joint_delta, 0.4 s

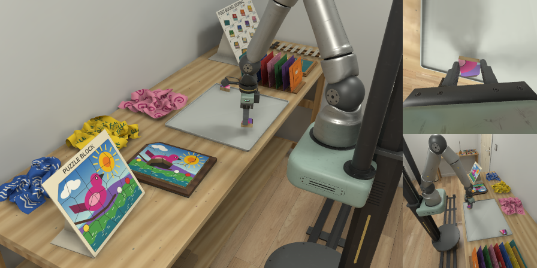R joints 27 27 18 135 -24 20 -11, 387 -66 864, 0 0 -100, 39 -92 0, 42. Torso joints 541. Base. Camera -132 1209 1651, 41 -74 -53, -87 -49 1

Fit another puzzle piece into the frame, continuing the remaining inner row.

R274511426439611531850496 B500500500
